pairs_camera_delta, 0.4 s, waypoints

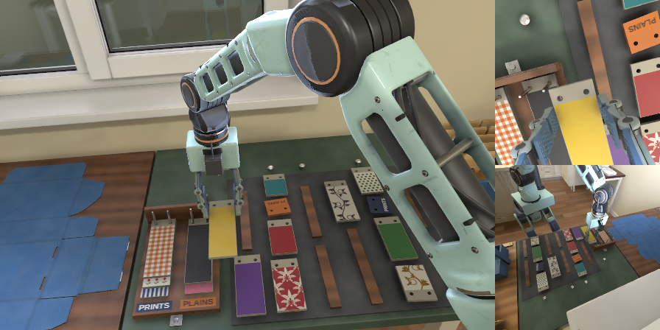R -57 89 860, 6 79 62, 100 -9 2, 55. Camera 703, -5 -78 -62

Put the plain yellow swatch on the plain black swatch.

position x=-54 y=+3 z=+12 rotation rx=+0.3 ry=-0.3 rz=+0.3 grip=-9
